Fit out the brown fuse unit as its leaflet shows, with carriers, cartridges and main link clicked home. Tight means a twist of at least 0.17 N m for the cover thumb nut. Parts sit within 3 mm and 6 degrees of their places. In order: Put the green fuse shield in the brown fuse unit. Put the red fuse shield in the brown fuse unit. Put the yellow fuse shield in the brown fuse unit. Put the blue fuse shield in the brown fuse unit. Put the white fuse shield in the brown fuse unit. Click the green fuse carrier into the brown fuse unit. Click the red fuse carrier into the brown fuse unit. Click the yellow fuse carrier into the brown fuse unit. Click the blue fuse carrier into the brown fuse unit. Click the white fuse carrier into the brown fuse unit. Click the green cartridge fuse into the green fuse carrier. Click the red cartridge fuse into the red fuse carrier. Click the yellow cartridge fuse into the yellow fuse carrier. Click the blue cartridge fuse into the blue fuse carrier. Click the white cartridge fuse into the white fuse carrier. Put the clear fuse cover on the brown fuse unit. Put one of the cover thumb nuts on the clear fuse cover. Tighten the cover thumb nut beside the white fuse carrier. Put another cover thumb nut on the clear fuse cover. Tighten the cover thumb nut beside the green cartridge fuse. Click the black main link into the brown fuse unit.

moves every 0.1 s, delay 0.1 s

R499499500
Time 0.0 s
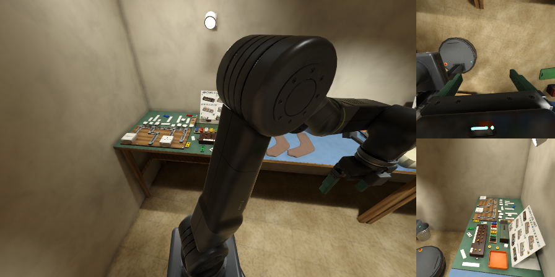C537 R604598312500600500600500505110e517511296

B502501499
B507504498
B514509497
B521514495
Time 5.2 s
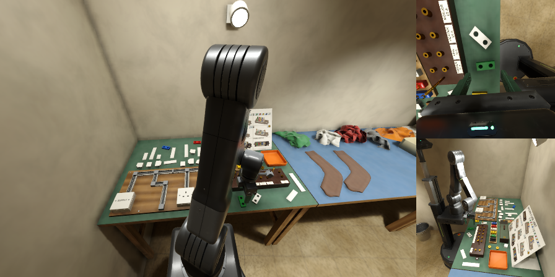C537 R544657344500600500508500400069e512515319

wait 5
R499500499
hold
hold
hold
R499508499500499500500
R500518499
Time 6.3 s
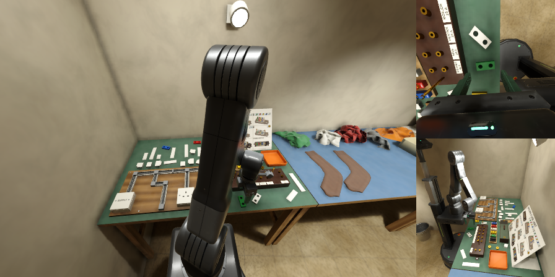C537 R544658344500600500509500400069e513515321

R500526500500499500500
R500528500500499500500
R499524500
R499518500501499500500
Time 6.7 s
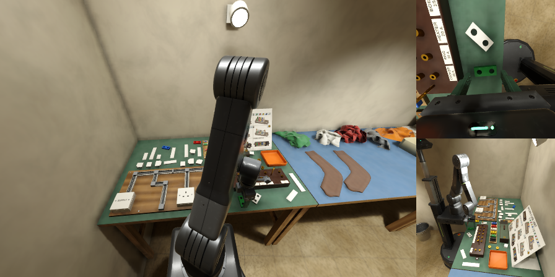C537 R544669344500600500510500401069e519522333

R499512500
R500508499
R500504499500500500500
hold
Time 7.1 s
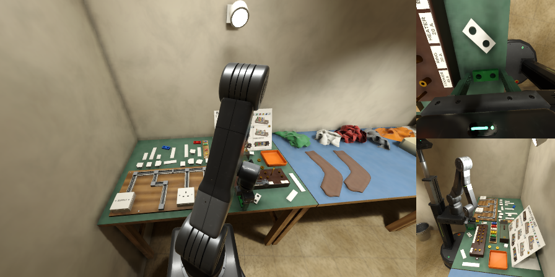C537 R544673344500600500511500401069e522525337

hold
R499500500500500500483
hold
hold
hold
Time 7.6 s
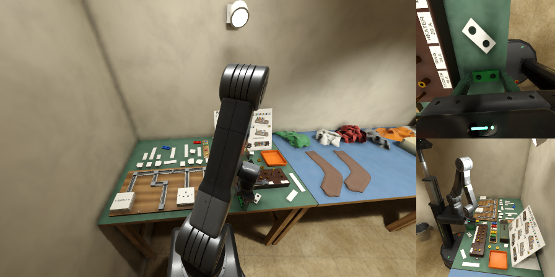C537 R544673344500600500511500401057e522525338

hold
R500499499500500500493
R500499499500500500504
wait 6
R499490500
R499479500
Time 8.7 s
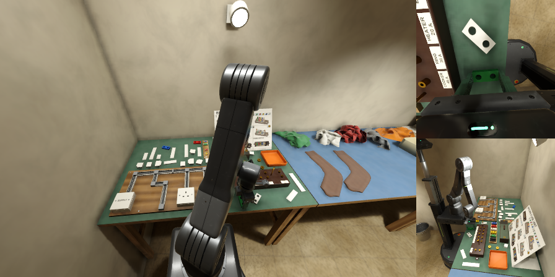C537 R544673344500600500511500401057e521524336

R499463501
R499452504
R499448513
R500454525
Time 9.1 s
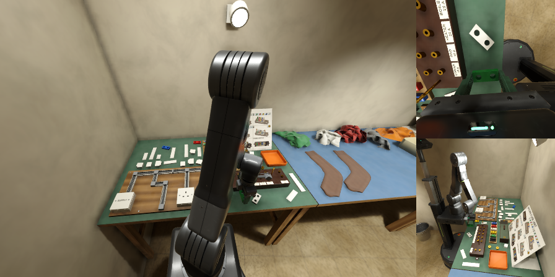C537 R544656346500600500511500401057e510514317

R501471539500501500500
R501488549500502500500
R500501548500503500500
R500509539
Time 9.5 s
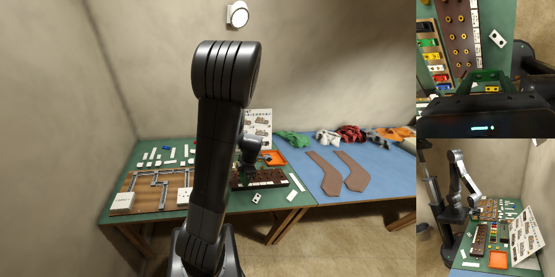C537 R544646363500600500509500400057e509515320

R500519529500501500500
R500526521
R499524511501501500500
R499518503
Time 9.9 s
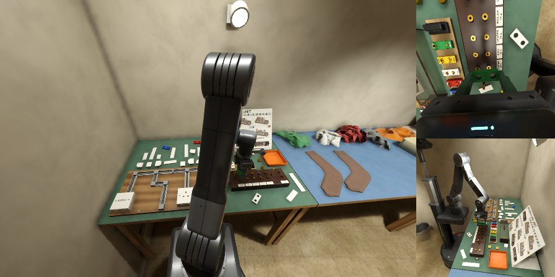C537 R545655374500600499508499400057e512521333

R500510499
R500505499
hold
hold
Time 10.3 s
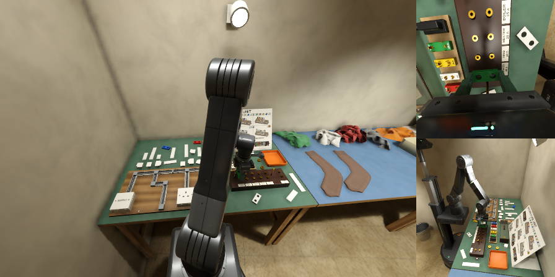C537 R545659375500600500507500400057e513522336

hold
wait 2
R499502499
R499504499500499500500
R499506499
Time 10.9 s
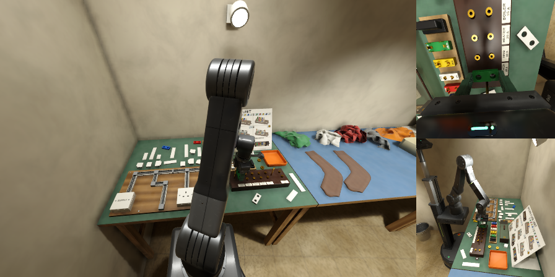C537 R545660375500600500507500400057e513523337

R499506499
R499506499
R499508499
R499509499
